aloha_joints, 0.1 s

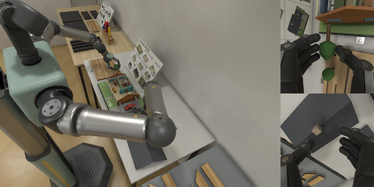R joints 106 50 -118 116 -71 2 113, 462 -260 160, 0 0 -100, 75 66 0, 49, tips 0 -34 145, 23 32 146, 0 33 147, -23 33 147. L joints 69 71 -93 86 -34 14 95, 599 390 91, 42 -44 -79, -86 9 -50, 31, tips 0 25 145, 23 -22 146, 0 -23 147, -23 -22 147. Torso joints 815. Base. Camera 102 -643 995, 41 54 -73, 83 -55 7
[1.207, 1.233, -1.625, 1.503, -0.601, 0.248, 1.654, 0.24, 0.000, 0.025, 0.145, 0.023, -0.022, 0.146, 0.000, -0.023, 0.147, -0.023, -0.022, 0.147, 1.844, 0.877, -2.063, 2.032, -1.239, 0.033, 1.965, 0.39, 0.000, -0.034, 0.145, 0.023, 0.032, 0.146, 0.000, 0.033, 0.147, -0.023, 0.033, 0.147, 0.815, 0.000, 0.000, 0.000]

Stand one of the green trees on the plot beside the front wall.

[1.184, 1.315, -1.645, 1.573, -0.528, 0.296, 1.417, 0.12, 0.000, 0.024, 0.145, 0.023, -0.021, 0.146, 0.000, -0.020, 0.146, -0.023, -0.022, 0.147, 1.844, 0.876, -2.063, 2.032, -1.239, 0.033, 1.965, 0.39, 0.000, -0.034, 0.145, 0.023, 0.032, 0.146, 0.000, 0.033, 0.147, -0.023, 0.033, 0.146, 0.815, 0.000, 0.000, 0.000]
